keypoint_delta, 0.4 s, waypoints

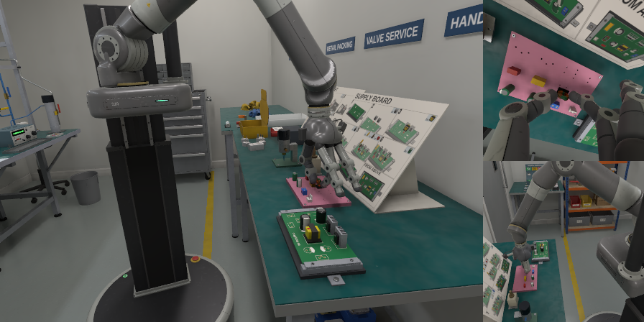R 208 303 731, 3 100 -6, 46 -7 -89, 20, tips 0 -23 175, 30 107 170, 0 20 178, -30 108 170. Base. Camera 1159, -1 31 95, 100 4 0

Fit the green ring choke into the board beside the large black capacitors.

R484480469503499487501501521t500510497i500495503m500483494r500490505 B500500500
